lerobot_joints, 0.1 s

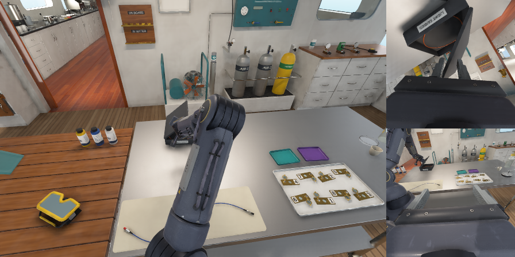R joints 51 -9 -1 130 56 90 42, 300 -227 284, 48 86 -19, 88 -48 2, 110. L joints 10 39 -65 95 139 17 -152, 386 732 134, 38 74 -55, -58 66 48, 32. Torso joints 523. Base. Head 56 38. Camera 20 72 700, 44 65 -62, 83 -56 0
{"right_j1.pos": 50.9, "right_j2.pos": -8.7, "right_j3.pos": -1.0, "right_j4.pos": 130.3, "right_j5.pos": 56.3, "right_j6.pos": 89.8, "right_j7.pos": 41.6, "right_grip.pos": 100, "left_j1.pos": 10.5, "left_j2.pos": 39.4, "left_j3.pos": -65.4, "left_j4.pos": 95.4, "left_j5.pos": 139.2, "left_j6.pos": 17.4, "left_j7.pos": -151.7, "left_grip.pos": 29, "t1.pos": 523.5, "forward.pos": 0.0, "left.pos": 0.0, "turn_left.pos": 0.0, "pan.pos": 56.1, "tilt.pos": 38.1}

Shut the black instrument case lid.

{"right_j1.pos": 50.8, "right_j2.pos": -8.8, "right_j3.pos": -0.9, "right_j4.pos": 130.3, "right_j5.pos": 56.3, "right_j6.pos": 89.8, "right_j7.pos": 41.7, "right_grip.pos": 100, "left_j1.pos": 7.4, "left_j2.pos": 47.1, "left_j3.pos": -70.9, "left_j4.pos": 94.8, "left_j5.pos": 137.6, "left_j6.pos": 20.2, "left_j7.pos": -150.9, "left_grip.pos": 29, "t1.pos": 522.9, "forward.pos": -0.1, "left.pos": 0.1, "turn_left.pos": 0.0, "pan.pos": 56.1, "tilt.pos": 38.1}
